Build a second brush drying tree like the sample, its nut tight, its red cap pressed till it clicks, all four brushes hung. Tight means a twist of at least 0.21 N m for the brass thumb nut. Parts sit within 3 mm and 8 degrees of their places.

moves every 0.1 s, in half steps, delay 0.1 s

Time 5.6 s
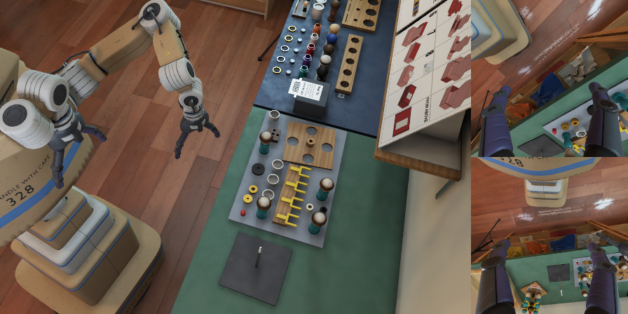C558 R418697373500600500550500587126t500426646i500574647e367656339 L479761429503600496583500556126t500575646i500426647e453683479

R496446498e502462503 L497444499e505470497
R497450499e501460504 L497450499e505468497
R497454499e499460506 L496454498e503466498
R494460499e498462504 L497460499e502468496
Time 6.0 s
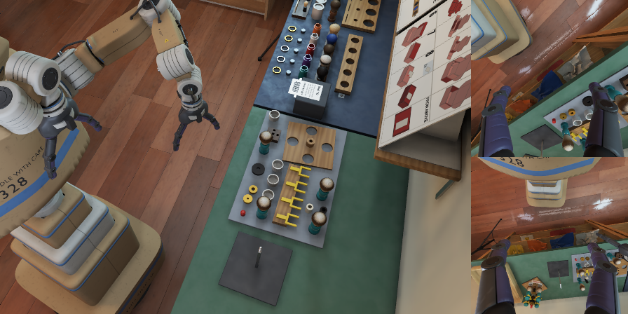C558 R418686373499600500550500587126t500426646i500574647e366647340 L479751429503600496583500556126t500575646i500426647e454676479

R494460499e499464503 L497458499e502466496
R496458498499500498500e502464503 L497460499e501464497
R494456499e502464503 L497458499e501462497
R493456500e501462504 L497456499e501460497
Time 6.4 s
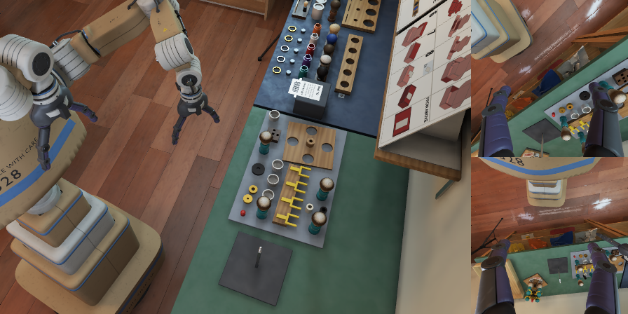C558 R417676373500600500550500587126t500426646i500574647e365638340 L479741429503600496583500556126t500575646i500426647e454667479

R493454500501500497500e499460503 L496454498e501458497
R493456500e502462503 L496458498e501462497
R494458502499500498500e502464503 L497460499e501464497
R494456502e503464505 L497458499e501460497
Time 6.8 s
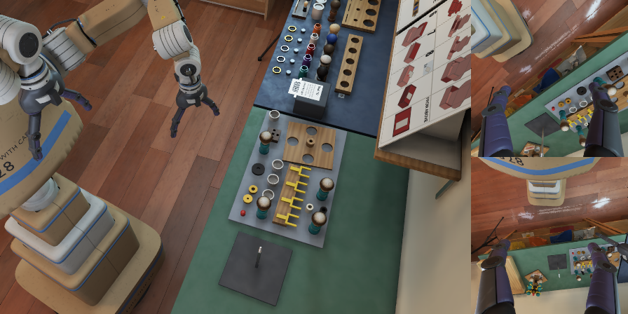C558 R417668373501600499550500587126t500426646i500574647e364628341 L479733429503600496583500556126t500575646i500426647e454658478

R493456500e502462503 L496458501e501460497
R494456499e501460502 L497456499e501460497
R494452499499500498500e502462503 L496454498e501460497
R493452500e502462503 L496454498e501460497
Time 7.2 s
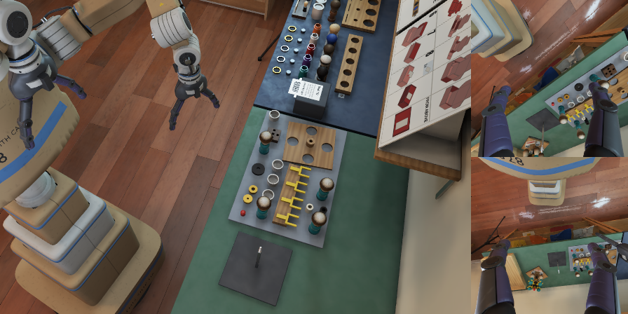C558 R417658373502600499550500587126t500426646i500574647e363619341 L479724429503600496583500556126t500575646i500426647e453649478

R493458500e504462502 L496458501e501460497
R494458499e504462502 L497458499e501460497
R496456501e504462502 L497458499e501460497
R494454499e504462502 L497454499e501460497
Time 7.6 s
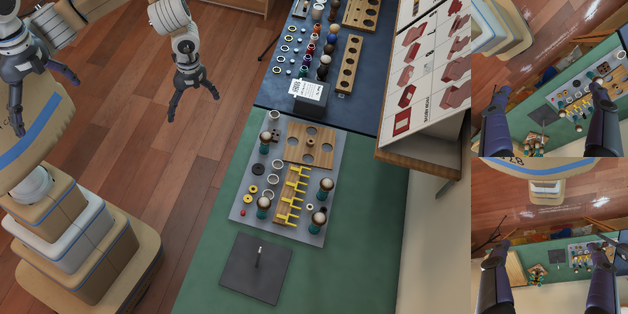C558 R416648373502600499550500587126t500426646i500574647e363610342 L479715429503600496583500556126t500575646i500426647e453640478

R494456499e503460501 L494454499e501460497
R494458499501500497500e501458502 L494458499e501458497
R494466499e499460503 L497466499e502464496
R494474499e502470503 L497472499e503472498
